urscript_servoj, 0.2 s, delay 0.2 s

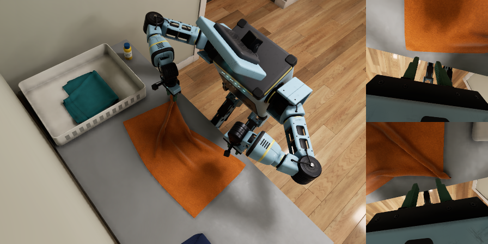R joints 138 51 -104 125 107 -85 74, 389 -206 156, -10 1 -99, -4 -100 -1, 43. L joints 118 56 -85 133 -78 95 -100, 341 219 133, -17 -1 -99, 5 -100 0, 40. Torso joints 387. Base. Camera 996 491 1367, -38 -37 -84, -76 64 6
servoj([2.4094, 0.8864, -1.8170, 2.1895, 1.8591, -1.4855, 1.2962]) # right
rq_move(156) # right
servoj([2.0546, 0.9851, -1.4850, 2.3222, -1.3541, 1.6596, -1.7446]) # left
rq_move(161) # left
set_torso([0.387])
set_base([0.000, 0.000, 0.0000])

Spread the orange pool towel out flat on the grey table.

servoj([2.3509, 1.0641, -1.9222, 2.3307, 1.7579, -1.4385, 1.2809]) # right
servoj([1.9857, 1.1056, -1.5787, 2.3884, -1.4732, 1.5820, -1.7876]) # left
set_torso([0.386])
